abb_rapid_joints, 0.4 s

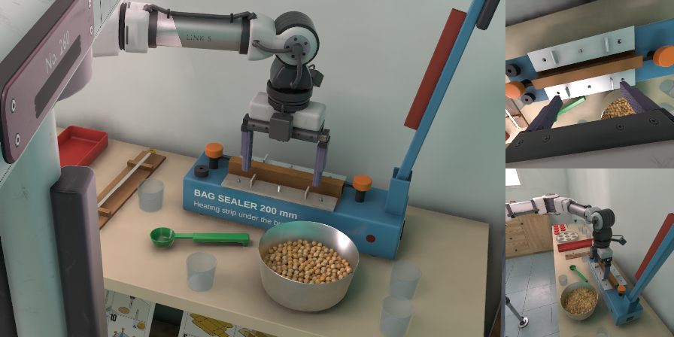R joints -6 93 92 90 -94 -88 -70, 672 -354 117, 0 -1 -100, -25 -97 0, 107. Torso joints 608. Base. Camera -300 -310 710, 85 0 -52, 4 -100 7
MoveAbsJ [-5.8,93.5,91.8,90.2,-93.5,-87.9,-69.6], vmax, fine, tool0;
g_MoveTo 106.8;
Set_torso [608.4];
Set_base [0.0,0.0,0.0];

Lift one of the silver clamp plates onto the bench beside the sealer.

MoveAbsJ [-5.8,91.8,93.2,90.5,-91.5,-86.8,-69.4], vmax, fine, tool0;
Set_base [0.0,0.1,0.0];
